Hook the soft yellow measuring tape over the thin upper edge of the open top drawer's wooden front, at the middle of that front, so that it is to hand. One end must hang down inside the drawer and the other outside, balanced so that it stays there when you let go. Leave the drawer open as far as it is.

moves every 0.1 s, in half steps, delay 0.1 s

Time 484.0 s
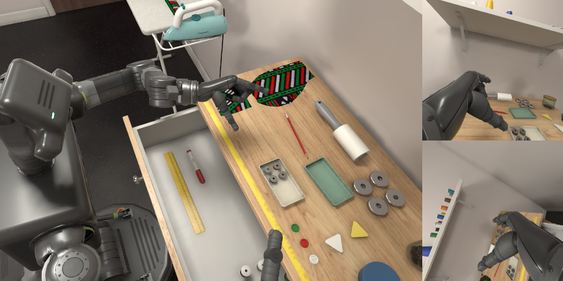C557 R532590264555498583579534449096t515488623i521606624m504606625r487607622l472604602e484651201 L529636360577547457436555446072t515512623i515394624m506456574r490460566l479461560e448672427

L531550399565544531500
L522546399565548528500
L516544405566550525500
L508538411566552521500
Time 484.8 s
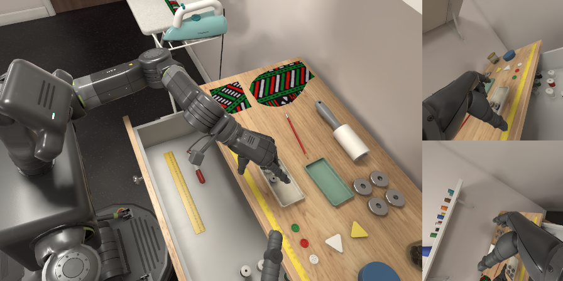C557 R532590263555498583579534449096t515488623i521606624m504606625r487607622l472604602e484651201 L537655324533594489416534542072t515512623i515394624m506456574r490460566l479461560e465643407

L500500450540546503500e512432434
L503494455536542499500e505434438
L503488460530538497500e501442440
L504484466526534497500e499448444
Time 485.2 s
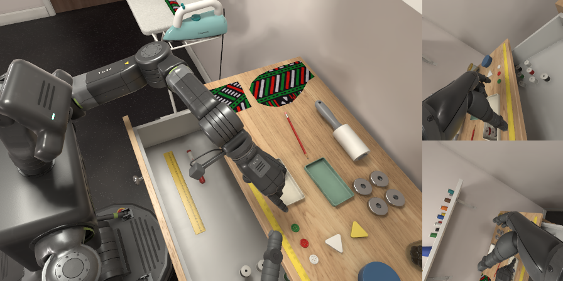C557 R532590263555498583579534449096t515488623i521606624m504606625r487607622l472604602e483651201 L538657314529595507434514574072t515512623i515394624m506456574r490460566l479461560e467630395

L504482470520530496500e496456447
L505482477517524493500e496462455
L506482481514520492500e495472462
L503482485511514494500e496480468
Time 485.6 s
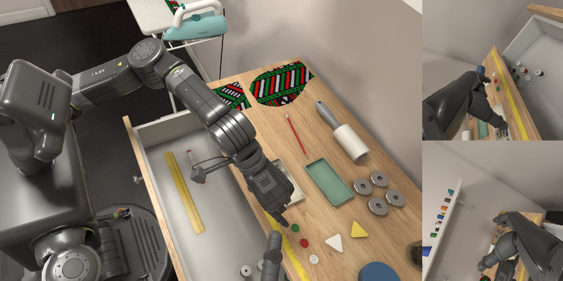C557 R532590263555498583579534449096t515488623i521606624m504606625r487607622l472604602e483651201 L539654308534593516451503587072t515512623i515394624m506456574r490460566l479461560e467620385

L501488490507510496500e496486477
L499490494504506498500e498490483
hold
L498496501
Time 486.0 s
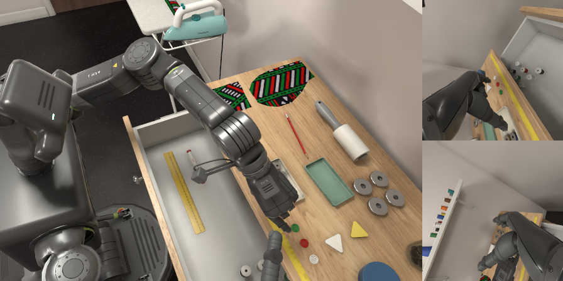C557 R532590263555498583579534449096t515488623i521606624m504606625r487607622l472604602e483651201 L540652305538591518458499591072t515512623i515394624m506456574r490460566l479461560e466617380

hold
hold
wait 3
L495496503
hold
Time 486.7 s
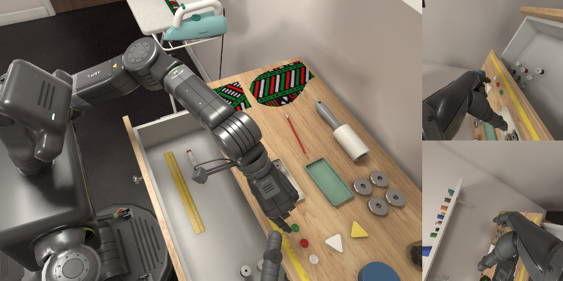C557 R532590263555498583579534449096t515488623i521606624m504606625r487607622l472604602e483651201 L540652305538591518458499591072t515512623i515394624m506456574r490460566l479461560e466617380

L495496503
hold
hold
L502526504
L507556505
